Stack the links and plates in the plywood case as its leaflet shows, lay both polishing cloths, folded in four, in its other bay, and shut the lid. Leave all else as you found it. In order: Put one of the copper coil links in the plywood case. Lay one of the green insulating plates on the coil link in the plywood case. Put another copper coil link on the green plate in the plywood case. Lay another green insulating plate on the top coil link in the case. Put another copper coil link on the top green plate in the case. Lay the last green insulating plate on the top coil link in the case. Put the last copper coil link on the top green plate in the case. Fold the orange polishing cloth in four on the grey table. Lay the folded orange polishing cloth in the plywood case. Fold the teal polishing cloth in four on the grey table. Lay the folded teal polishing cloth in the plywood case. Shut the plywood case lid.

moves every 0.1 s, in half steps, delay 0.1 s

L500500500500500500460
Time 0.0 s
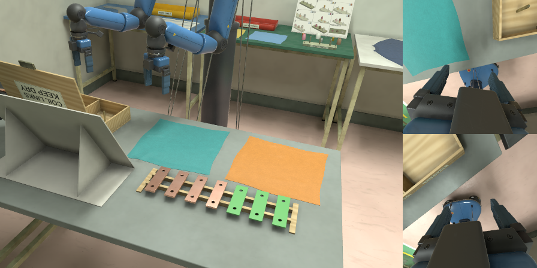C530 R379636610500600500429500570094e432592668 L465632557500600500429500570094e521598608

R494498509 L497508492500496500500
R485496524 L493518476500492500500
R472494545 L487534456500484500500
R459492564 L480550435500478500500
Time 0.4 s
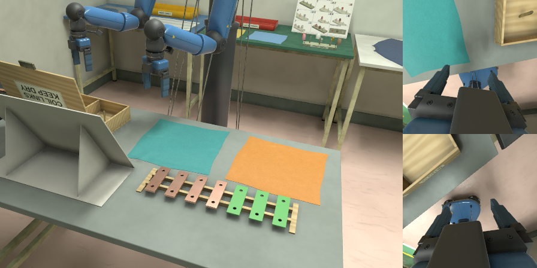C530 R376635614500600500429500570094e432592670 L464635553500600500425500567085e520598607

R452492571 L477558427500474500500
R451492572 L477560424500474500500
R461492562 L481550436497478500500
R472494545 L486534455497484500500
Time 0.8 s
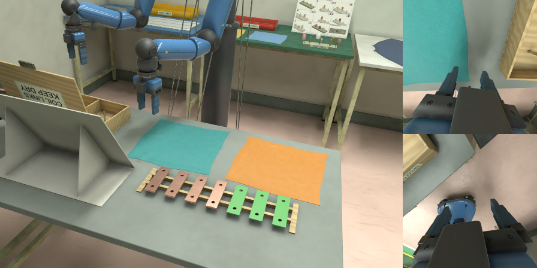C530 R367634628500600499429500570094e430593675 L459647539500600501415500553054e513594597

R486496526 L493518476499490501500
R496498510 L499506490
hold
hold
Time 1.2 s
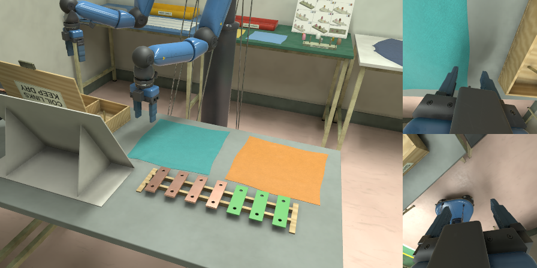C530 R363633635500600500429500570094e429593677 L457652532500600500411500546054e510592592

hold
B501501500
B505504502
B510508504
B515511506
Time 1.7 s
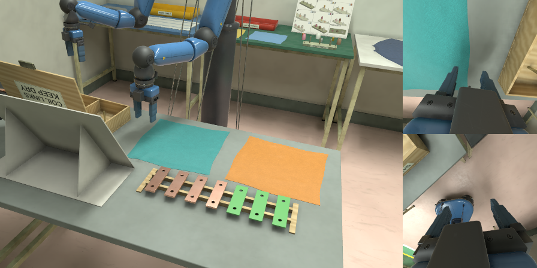C530 R364633634500600500429500570094e429593676 L457652532500600500411500546054e510592592

R500500494 B519515507
B523518509
B526521510
B528523511
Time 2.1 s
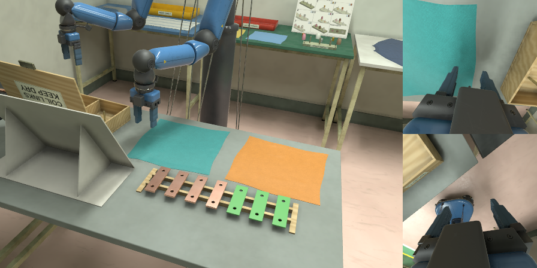C530 R363633623500600500427500569094e427593664 L459652522500600500410500544054e511592581

B530525512
B532526513
B534527514
B534527514
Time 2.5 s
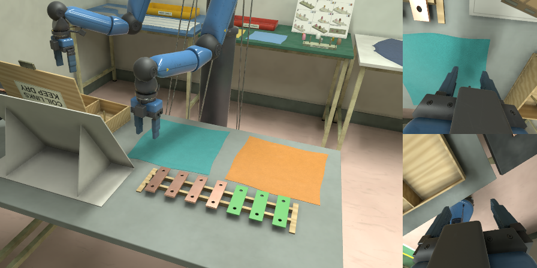C530 R364633597500600500425500566094e426593644 L464652501500600500409500540054e513592564

B533527513
B532526512
B531525512
B528523512
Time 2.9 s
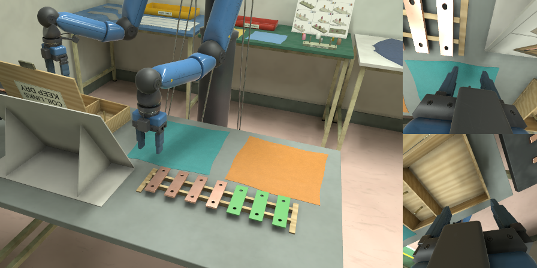C530 R365633572500600500422500562094e426593621 L469652480500600500407500537054e515592545

B525520510
B522517509
B518514507
B514511505
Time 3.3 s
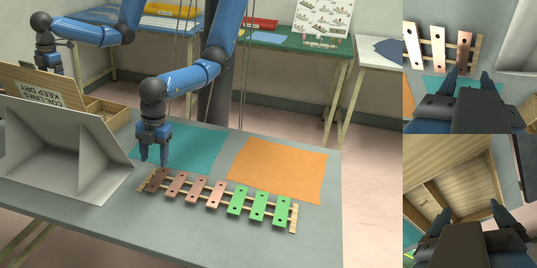C530 R367633554500600500420500560094e426593604 L474652465500600500406500534054e518592531

B509507503
B505504502
hold
hold
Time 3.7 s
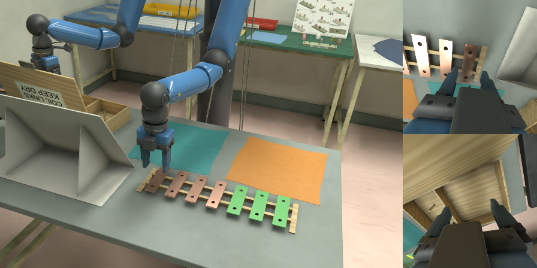C530 R368633545500600500419500559094e426593597 L476652457500600500405500532054e519592525

hold
hold
hold
L502504499
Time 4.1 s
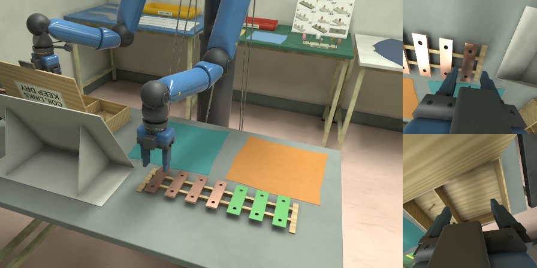C530 R368633546500600500419500559094e426593597 L476652458500600500405500532054e519592525

L502516499
L504530499
L506536501500498500500
L504538499
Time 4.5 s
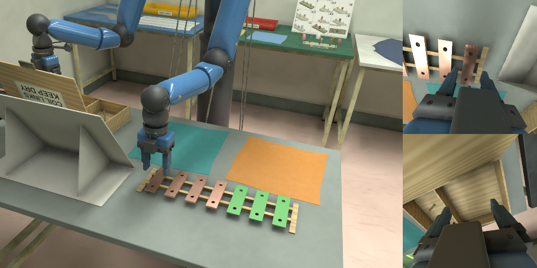C530 R368633545500600500419500559094e426593597 L476655457500600500405500532054e519592525

L503532498
L502522499
L500512500
hold
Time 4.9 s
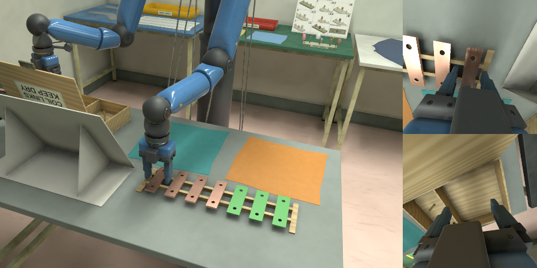C530 R368633545500600500419500559094e426593597 L477663457500600500405500532054e519592524

hold
L501498502500500500468
hold
hold
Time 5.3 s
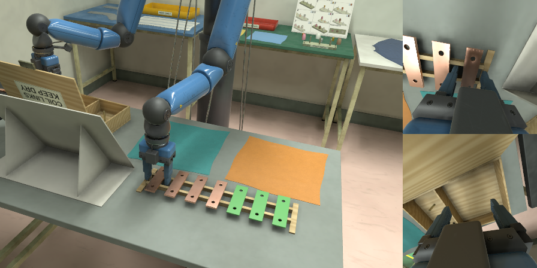C530 R368633545500600500419500559094e426593597 L477663457500600500405500532054e519592524

hold
hold
hold
hold
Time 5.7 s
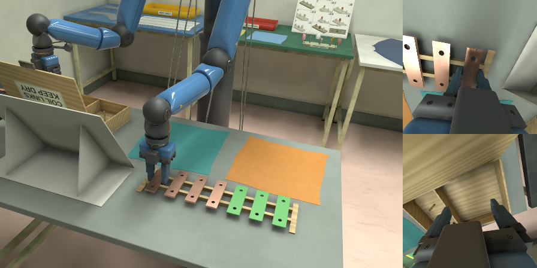C530 R368633545500600500419500559094e426593597 L477663457500600500405500532032e519592524

hold
L500494500
L500474500
L498450504
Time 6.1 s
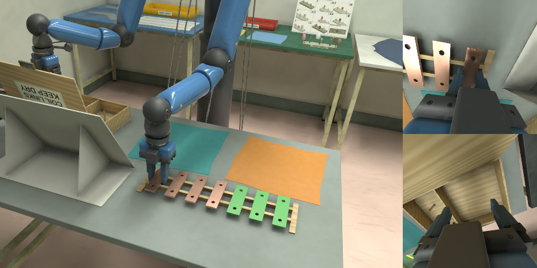C530 R368633545500600500419500559094e426593597 L477662457500600500405500532032e519592524

L491428522
L481422544
L467446570500502500500
L456478591500504500500
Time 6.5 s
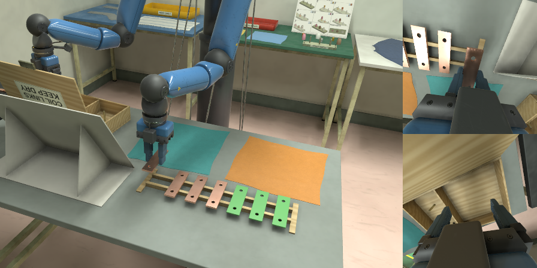C530 R368633545500600500419500559094e426593597 L474647464500600500405500532032e520594528

L448494597
L444498595502502499500
L440500590503504500500
L437500590501504502500
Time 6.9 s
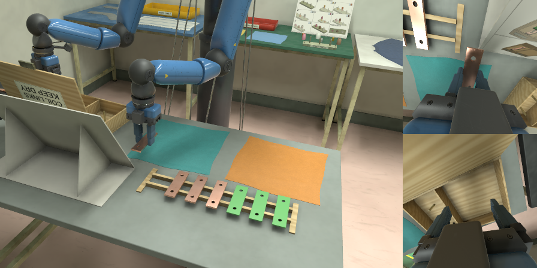C530 R368633545500600500419500559094e426593597 L463646485501600500406501534032e521596538

L433500588
L429500586500504500500
L428500584
L427502582501502502500
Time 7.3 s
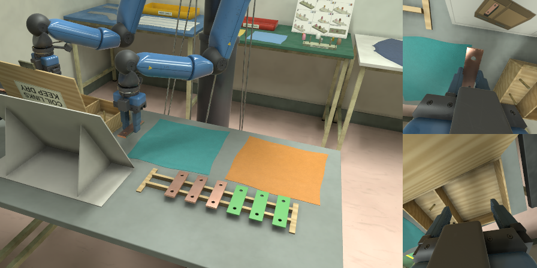C530 R368633545500600500419500559094e426593597 L450646502500600499407501536032e518597543

L426502581501504502500
L426502581
L429500576
L435498566501502502500
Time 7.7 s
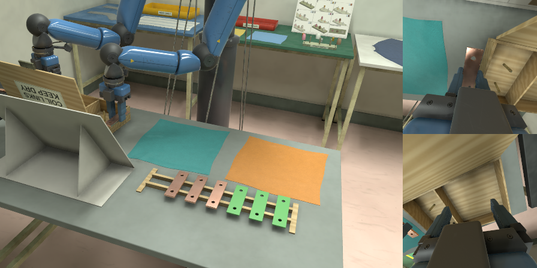C530 R368633545500600500419500559094e426593597 L432647523500600500408501538032e509594546

L445498554501504502500
L460498540
L481498522
L495498506
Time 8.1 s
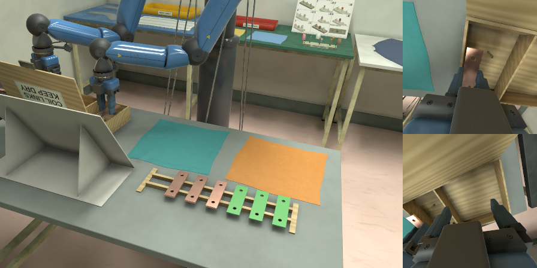C530 R368633545500600500419500559094e426593597 L422647533500600500408500540032e501591549

hold
hold
hold
hold
hold
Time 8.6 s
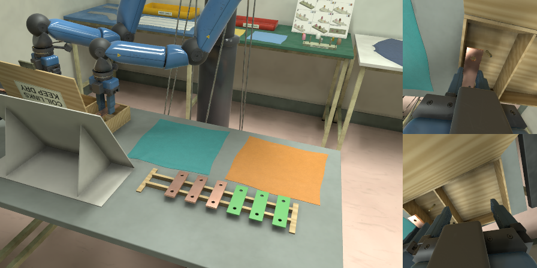C530 R368633545500600500419500559094e426593597 L422647534500600500408500540032e500591549

L488504504
L476508508
L467510512
L462512513
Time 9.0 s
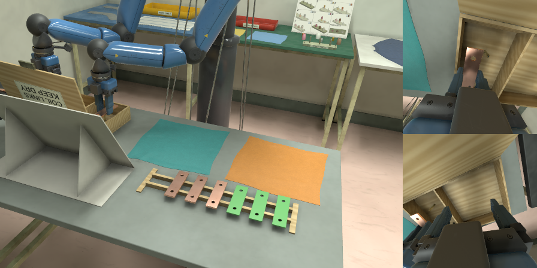C530 R368633545500600500419500559094e426593597 L419649535500600500408500540032e498590549

L466510511
L474508509
L488508507500500500500
L497510502
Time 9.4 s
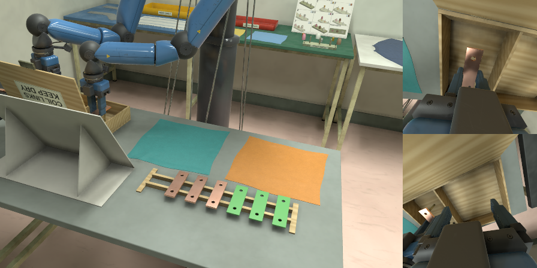C530 R368633545500600500419500559094e426593597 L412651538500600500408500540032e491586549

L502512499
L502514499
L500520500
L500524500
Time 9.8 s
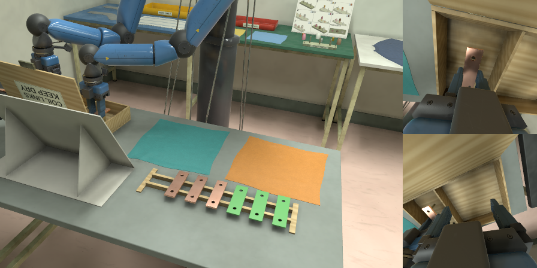C530 R368633545500600500419500559094e426593597 L411655538500600500408500540032e490585549

L500532500
L500536500
L500530500
L501520502
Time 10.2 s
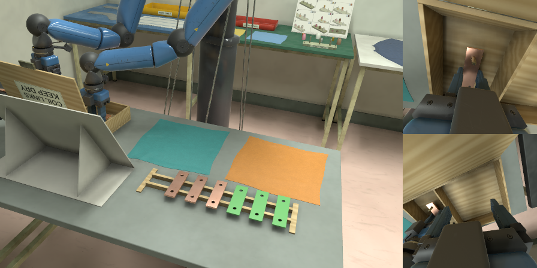C530 R368633545500600500419500559094e426593597 L411662538500600500408500540032e488584549

hold
L500500500
hold
hold
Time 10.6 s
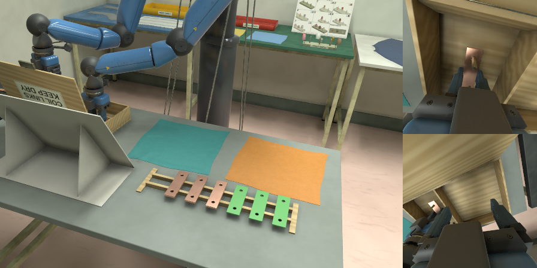C530 R368633545500600500419500559094e426593597 L411665538500600500408500540032e487583549

hold
hold
hold
L500498500500500500510
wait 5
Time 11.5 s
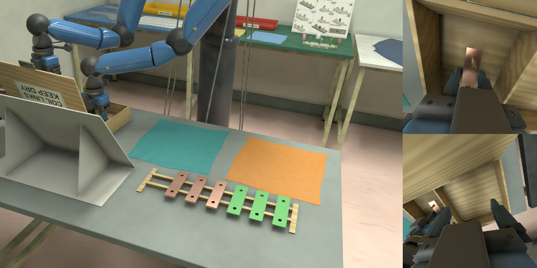C530 R368633545500600500419500559094e426593597 L411665538500600500408500540042e487583549

L501494502499500498512
L501472502
L505446496
L518424487
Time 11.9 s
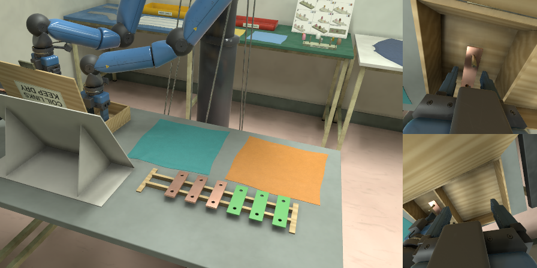C530 R368633545500600500419500559094e426593597 L411662538501600500408501540054e488584549

L537422472500498500500
L569452448
L594484429500498500500
L604498422
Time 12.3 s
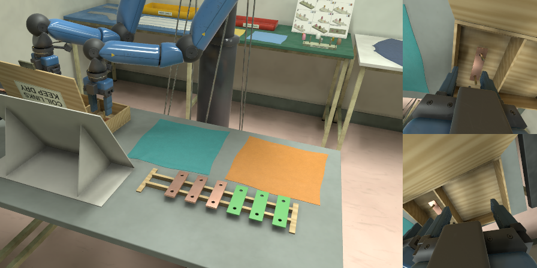C530 R368633545500600500419500559094e426593597 L419647531500600500408500539054e498590548

L604500422500498500500
L604502422500496497500
L604502422
L604502422499498498500
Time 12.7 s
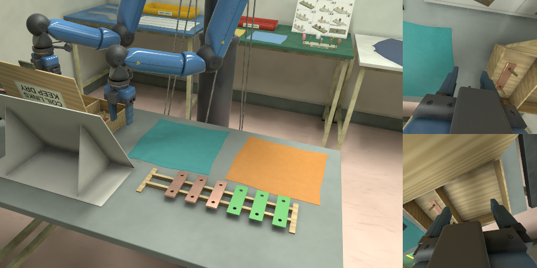C530 R368633545500600500419500559094e426593597 L442647514500600500407500537054e515596545

L604502422
L604500422499498498500
L604500422499496498500
L604502422
